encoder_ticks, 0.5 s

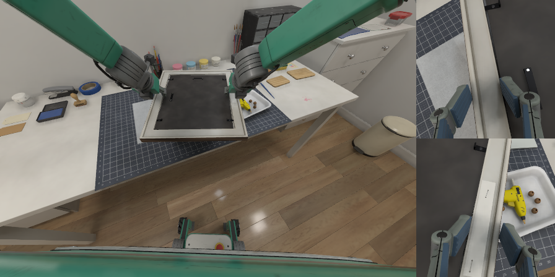R joints 127 5 37 101 72 38 104, 617 -89 937, 63 3 -78, 5 -100 0, 38. L joints 137 6 17 111 58 23 123, 602 224 936, 62 3 -78, 5 -100 0, 38. Torso joints 282. Base. Camera 120 3 1277, 60 2 -80, 3 -100 0
3491,2106,2472,3196,2865,2475,3228,38,3611,2118,2237,3313,2713,2304,3442,38,282,0,0,2048

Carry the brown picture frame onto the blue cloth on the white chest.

3517,2134,2467,3265,2839,2502,3285,28,3616,2102,2258,3325,2713,2308,3437,0,282,0,0,2048
